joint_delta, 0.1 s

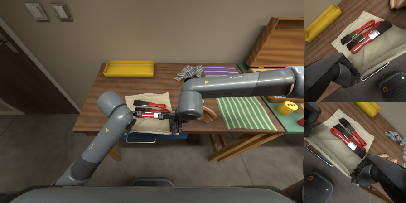R joints 81 69 -92 128 -109 67 -100, 350 -99 901, -42 -1 -91, 91 1 -42, 0, tips 16 42 124, 24 54 126, 6 52 126, -13 48 121. L joints 2 20 -35 136 11 -115 44, 367 117 889, -42 -1 -91, -91 -1 42, 0, tips 16 -38 124, 24 -50 125, 6 -48 125, -13 -48 121. Torso joints 667. Base. Head 0 52. Camera 126 0 1415, 62 0 -79, 0 -100 0

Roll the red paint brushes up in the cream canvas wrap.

R485492490503478494514500t505533485i499480491m500488494r500500500 L486504494504500503498500t505468486i498518492m500509495r499499500 B500500500 E501500
